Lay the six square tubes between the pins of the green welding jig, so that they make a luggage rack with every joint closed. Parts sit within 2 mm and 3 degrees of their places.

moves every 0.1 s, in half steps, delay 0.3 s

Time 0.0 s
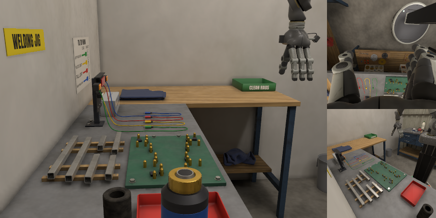C514 R637538560500600500505500400152t500408676i530590678m500590678r470590678e621408484

hold
B505500500
B517500500
B533500500
B544500500
B549500500
B547500500
B539500499
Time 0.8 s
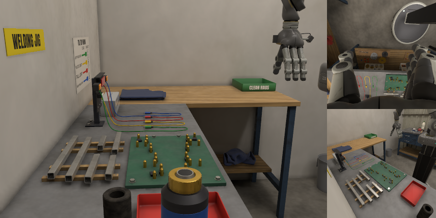C514 R627538559500600500505500400152t500408676i530590678m500590678r470590678e613408484

B525500499
hold
hold
hold
hold
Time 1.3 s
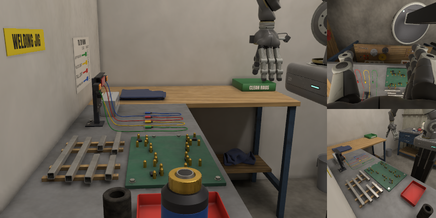C514 R606538558501600500505500400152t500408676i530590678m500590678r470590678e591408483

hold
hold
hold
hold
hold
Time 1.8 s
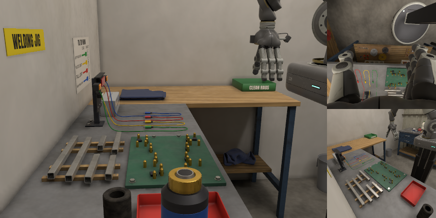C514 R607538558500600500505500400152t500408676i530590678m500590678r470590678e591408483

R500502500
R500510500e500510500
R500524500e501526498
R500538500e500538500
R500548500e498544503
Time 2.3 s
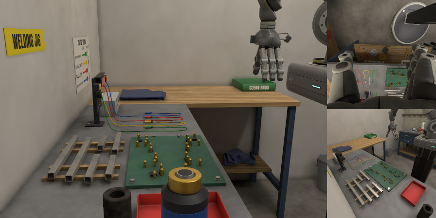C514 R607539558500600500505500400152t500408676i530590678m500590678r470590678e591408483

R500550500e497544505
R500544500e499542502
R500540500e500540500
R501542498e500540500
R500540500e500540500
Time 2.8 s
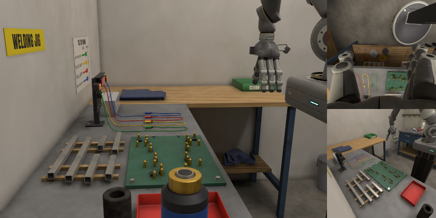C514 R607551558500600500505500400152t500408676i530590678m500590678r470590678e591418484

R500536500e501538498
R500536500e501538498
R500534500e502538497
R500522500e503530492
hold
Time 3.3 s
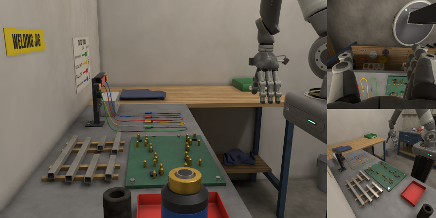C514 R607562558500600500505500400152t500408676i530590678m500590678r470590678e591429484

hold
hold
hold
hold
R500500500500458500500t500506500i500494500m500494500r500494500
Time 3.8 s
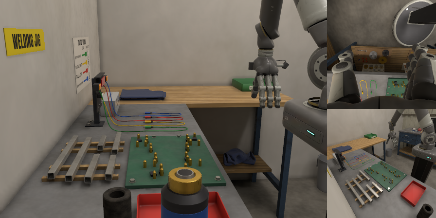C514 R607565558500600500505500400152t500408676i530590678m500590678r470590678e591435482

R500500500500416500500t500512500i500488500m500488500r500488500
R500500500500400500500t500511500i500489500m500489500r500489500
R501500498500396500500t500509499i500490499m500490499r500490499
R500500500500394500500t500507499i500489499m500490499r500490499
R500500500500394500500t500506500i500489500m500489500r500489500e532494502
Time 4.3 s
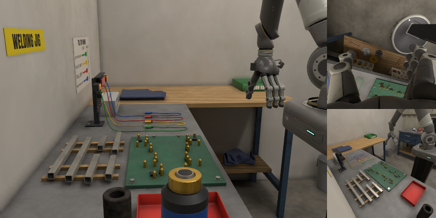C514 R607566558500600500545500411141t500416677i530580679m500580679r470580679e594434483

R500500500500394500500t500507500i500488500m500488500r500488500
R500500500499394502500t500507500i500488500m500488500r500488500
R500500500499394502500t500508499i500488500m500488500r500488500
R497500498500400500500t500509499i500488500m500488500r500488500
R481496485500424500500t500509499i500488500m500488500r500488500
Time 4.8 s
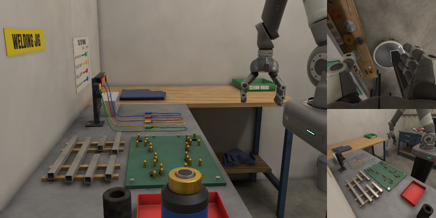C514 R607566558500600500600500494113t500427676i530563678m500563678r470563678e602433483

R459494471500450500500t500510500i500488500m500488500r500488500
R438492457500462500500t500511500i500488500m500488500r500488500
R424492448500464500500t500511500i500488500m500488500r500488500
R419492444500462500500t500511500i500488500m500488500r500488500
R416492445500462500500t500512500i500488500m500488500r500488500
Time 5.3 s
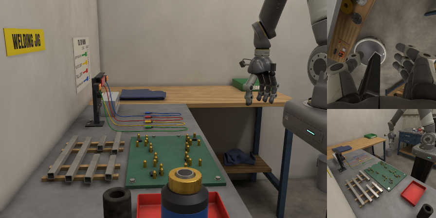C514 R601565554500600500578500563082t500440676i530545678m500545678r470545678e605431481

R415494447500464500500t500512500i500488500m500488500r500488500
R417496448500464500500t500512500i500495500m500495500r500495500
R416496449500462500500t500512500i500496500m500496500r500496500
R415496451500462500500t500512500e493498486
R415498451500462500500t500512500m500498500r500498500
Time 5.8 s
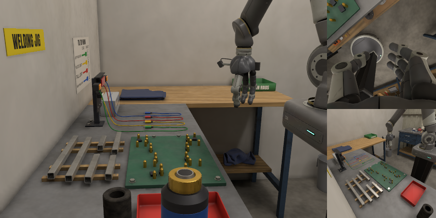C514 R578563539501600501550499586047t500456676i530527678m500527678r470527678e602427470

R417500452500464500500t500502500i500497500m500497500r500497500
R415500454499464502500t500507498i500495499m500494499r500494499
R414502456499462502500t500501500i500499500m500499500r500499500
R414504456500462500500t500508498i500498499m500498499r500498499
R414504456500462500500t500501500i500503500m500503500r500503500
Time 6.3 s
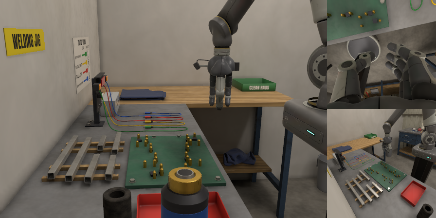C514 R554562525501600502516498599030t500470676i530523678m500523678r470523678e599427466

R412504459501462503500t500501501
R413506462501464503500
R413508462500464500500
R413508462500462500500e463518519
R413510462501462503500
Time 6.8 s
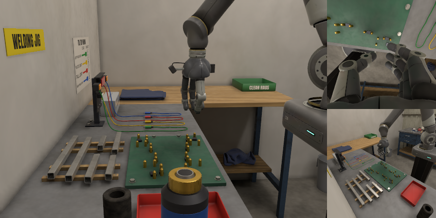C514 R530563513500600503479497598026t500474675i530524678m500523678r470523678e591429466

R413510464501462503500
R412512466501462503500
R410514465501462503500
R411514468502462501500
R411514468502464501500
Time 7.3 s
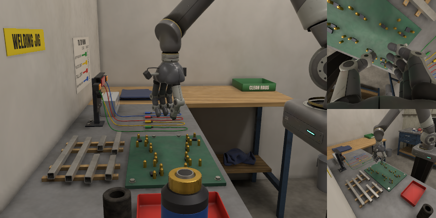C514 R505566503499600503445497584027t500474676i530524678m500524678r470524678e579434471

R410516469499464502500
R411518472499462502500
R409520474501462503500
R409520471501462503500e445554511
R409520474501462503500e445558511
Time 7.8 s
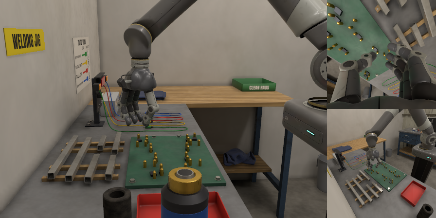C514 R480570494498600502419497558027t500474676i530524678m500524678r470524678e563444475

R408522476501464503500e442564505
R407524477501464503500
R408524476501462503500
R417524481501464503500
R426522485501468503500
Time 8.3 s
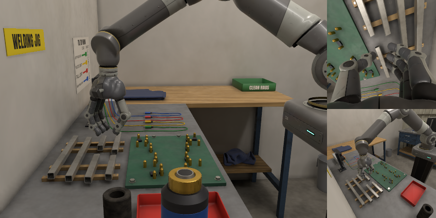C514 R455576487497600501403497526027t500474676i530524678m500524678r470524678e547461477

R444516490501476503500
R466510494501484503500
R485504497501492503500
hold
hold
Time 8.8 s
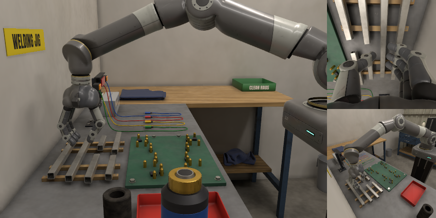C514 R435582482496600499400496496027t500474676i530524678m500524678r470524678e532481474

hold
R500534500
R500566500
R500564500
R500536500
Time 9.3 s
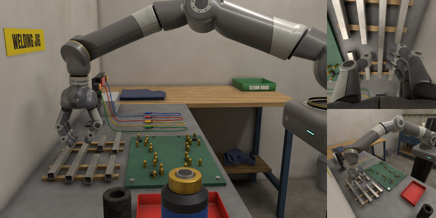C514 R434583482495600500400495494027t500474676i530524678m500524678r470524678e531483473

R501514498
hold
hold
hold
Rt500504500i500497500m500497500r500497500
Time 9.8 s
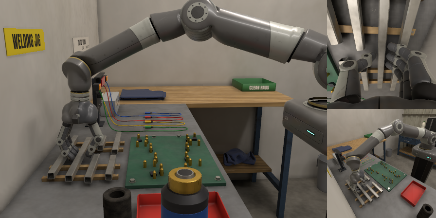C514 R434594482495600500400495494027t500474676i530524678m500524678r470524678e529489474

Rt500505500i500496500m500496500r500496500
Rt500505500i500496500m500496500r500496500
Rt500505500i500496500m500496500r500496500
Rt500500499i500496500m500496500r500496500
Ri500496500m500496500r500496500
Rt500505499i500499500m500499500r500499500
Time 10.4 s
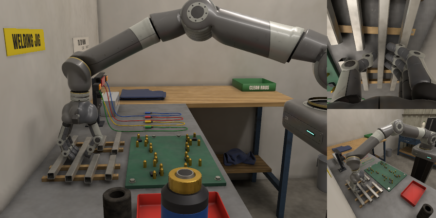C514 R434594482495600500400495494020t500478676i530521678m500521678r470521678e529489474

R502500501t500514495i500497498m500497498r500496498
Rt500522492i500493497m500493497r500493497
Rt500521491i500491496m500491496r500491496
R500498500t500519492m500490497
R500488500
R500478500t500518493i500491497
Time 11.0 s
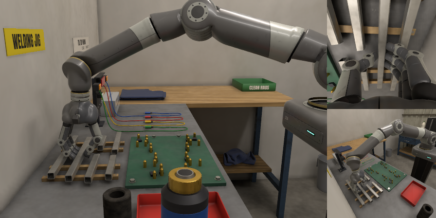C514 R434594482495600500400495494015t500480675i530519678m500519678r470519678e529489474

R500462500
R504454501500502500500
R523460501500504500500
R548472503500504500500t500517493m500491497r500491497e536440521
R574476508500504500500
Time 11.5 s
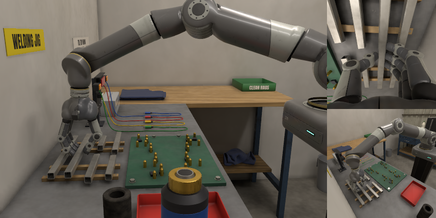C514 R434590482495600500400495494014t500481675i530519678m500519678r470519677e530487474

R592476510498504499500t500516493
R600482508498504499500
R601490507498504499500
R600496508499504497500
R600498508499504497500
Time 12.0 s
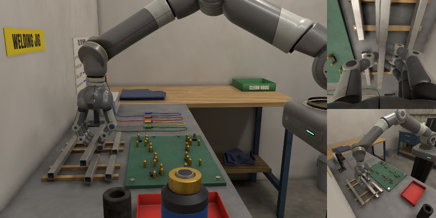C514 R449582484494600500400494498015t500481675i530519678m500519678r470519678e541469478

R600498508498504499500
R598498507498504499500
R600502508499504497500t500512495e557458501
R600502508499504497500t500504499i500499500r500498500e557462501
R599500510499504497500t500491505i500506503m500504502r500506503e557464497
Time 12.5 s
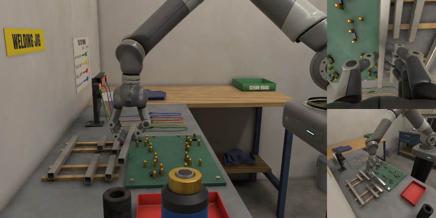C514 R477581486494600500400494502006t500486673i530515676m500515677r470515676e559451480

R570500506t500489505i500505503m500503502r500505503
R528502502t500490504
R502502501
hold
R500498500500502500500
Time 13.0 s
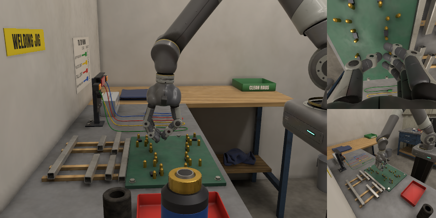C514 R503581488494600500400494505004t500488674i530514677m500515677r470514677e574440479

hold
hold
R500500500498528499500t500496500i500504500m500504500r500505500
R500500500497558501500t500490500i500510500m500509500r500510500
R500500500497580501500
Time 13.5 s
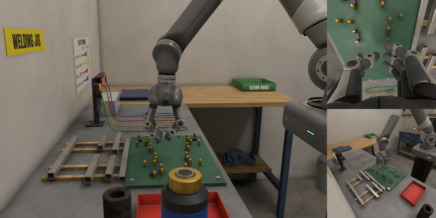C514 R503581488495600500400495506010t500483675i530515678m500516678r470515678e574440479

R500500500494598501500
R500500500494606501500
R500498500494606501500
R501498498494606501500e490496475
R501500498493606500500
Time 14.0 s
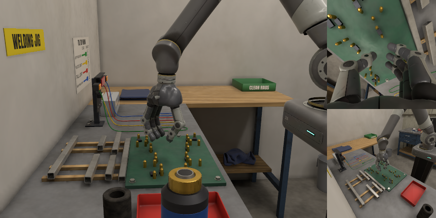C514 R503581488495600500421496561027t500474675i530524678m500524678r470524678e571439474

R500502500494606498500
R500500500496606499500
R500500500496606499500
R500498500494606501500
R500500500494602501500e490500475
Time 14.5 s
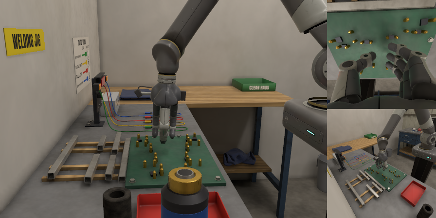C514 R503581488495600500512501599028t500473675i530525678m500524678r470525678e568438466

R496500499496590499500
R476502496501560496500
R449504490502532489500
R421506486504524483500
R403506484504526479500e417566474
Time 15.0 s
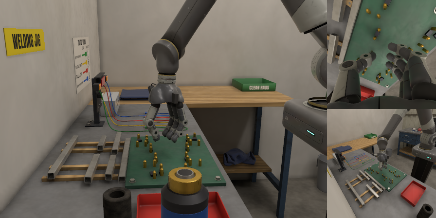C514 R503581488494600500589505545028t500473675i530525678m500524678r470525678e564438458

R401508483504526479500e417576481
R407508484503524481500
R428506489502520487500
R452504493501514491500
R478500497
